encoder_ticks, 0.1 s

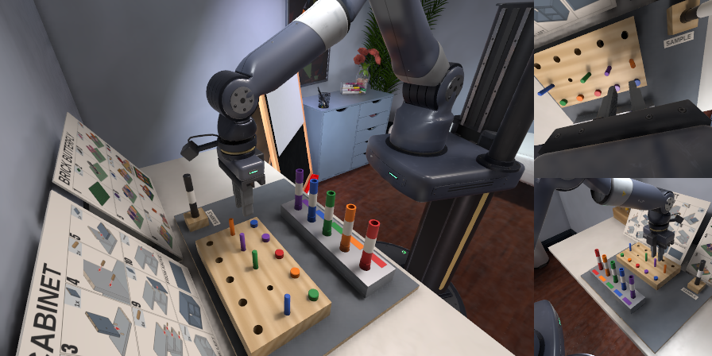R joints -20 54 62 0 64 0, 590 195 138, -1 0 -100, 34 -94 0, 24. Torso joints 546. Base. Camera 613 640 471, -14 -84 -52, -98 18 -3
1820,2664,2757,2049,2775,2052,24,546,0,0,2048

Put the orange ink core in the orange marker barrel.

1843,2715,2708,2047,2770,2029,23,546,0,0,2048
